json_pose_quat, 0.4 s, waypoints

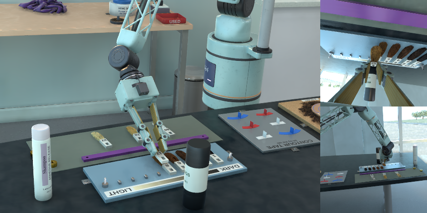R 673 807 78, -13 78 -62, -99 -16 2, 23. Camera 1170 2195 839, -31 -87 -39, -95 32 5
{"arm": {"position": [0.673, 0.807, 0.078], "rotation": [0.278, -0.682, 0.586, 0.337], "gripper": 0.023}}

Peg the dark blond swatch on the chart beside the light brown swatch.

{"arm": {"position": [0.692, 0.829, 0.053], "rotation": [0.291, -0.676, 0.589, 0.335], "gripper": 0.021}}
